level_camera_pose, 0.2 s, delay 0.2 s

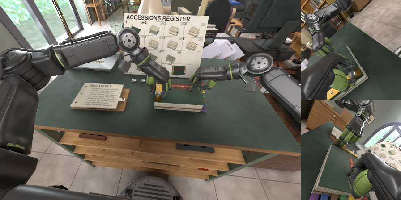R 185 363 380, -34 93 11, -89 -36 30, 0, tips 21 44 80, 16 52 126, 6 44 75, -10 40 66, -20 34 61. L 28 350 343, -1 100 0, -98 -1 19, 17, tips 14 -34 124, 24 -65 126, 6 -66 125, -10 -40 64, -21 -40 58. Base. Head 7 49. Camera 431, 0 75 66, 100 0 0
R546591345466593511411464530000t500500500i500500500m500500500r500500500l500500500 L507587336499600500402499519017t500500500i500500500m500500500r500500500l500500500 B500500500 E500500

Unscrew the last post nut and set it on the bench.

R546594345468594510411466530000i501496499m500499499 L508587336500600500412500452001t503483494i498510496m499508497r500500496l500500496
